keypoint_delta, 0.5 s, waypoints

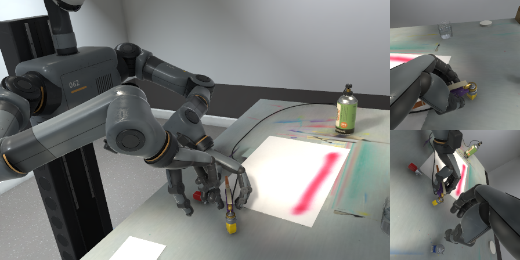R -30 387 546, 16 98 -14, 69 -1 73, 36, tips 16 20 124, 26 73 124, 6 73 125, -13 40 66. L 39 486 669, -4 89 -45, -100 -2 4, 25, tips 17 -26 123, 25 -68 125, 6 -68 125, -14 -67 121. Camera 545, -4 40 92, 100 9 0

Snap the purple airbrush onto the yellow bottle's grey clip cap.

R500500500497500497503500504t500500500i500500500m500500500r500500500 L502448517491500501508501500t500504500i500496500m500495500r500495500
